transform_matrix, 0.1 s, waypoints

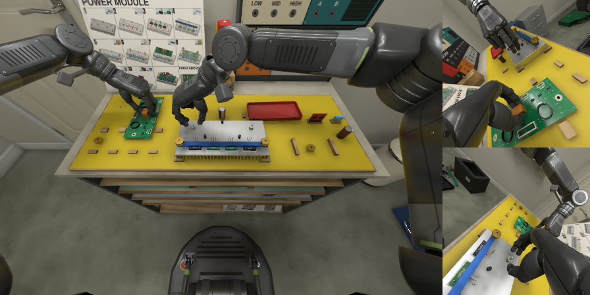R 483 87 81, 2 3 -100, 0 100 3, 25, tips 15 26 125, 24 65 125, 6 66 125, -10 40 66, -22 39 60. L 569 270 37, -4 0 -100, 1 100 0, 13, tips 15 -33 124, 23 -60 125, 6 -61 125, -9 -41 58, -21 -40 53. Base. Head 0 45. Camera 182 2 409, 53 0 -84, 0 -100 0
right matrix: -1.000 -0.003 0.020 0.483 -0.002 1.000 0.026 0.087 -0.020 0.026 -0.999 0.081; gripper: 0.025; thumb: 0.015 0.026 0.125; index: 0.024 0.065 0.125; middle: 0.006 0.066 0.125; ring: -0.010 0.040 0.066; little: -0.022 0.039 0.060
left matrix: -0.999 0.009 -0.042 0.569 0.009 1.000 0.002 0.270 0.042 0.002 -0.999 0.037; gripper: 0.013; thumb: 0.015 -0.033 0.124; index: 0.023 -0.060 0.125; middle: 0.006 -0.061 0.125; ring: -0.009 -0.041 0.058; little: -0.021 -0.040 0.053
base: 0.000 0.000 0.000
head: 0.000 0.785

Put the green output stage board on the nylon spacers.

right matrix: -0.997 -0.080 0.017 0.477 -0.079 0.996 0.027 0.048 -0.019 0.026 -0.999 0.130; gripper: 0.023; thumb: 0.015 0.028 0.125; ring: -0.010 0.041 0.065; little: -0.022 0.039 0.059
left matrix: -0.999 0.015 -0.041 0.569 0.015 1.000 0.003 0.270 0.041 0.002 -0.999 0.045; gripper: 0.001; thumb: 0.017 -0.055 0.117; index: 0.021 -0.050 0.122; middle: 0.005 -0.050 0.120; ring: -0.010 -0.042 0.056; little: -0.021 -0.040 0.052
base: 0.000 0.000 0.001
head: -0.012 0.779
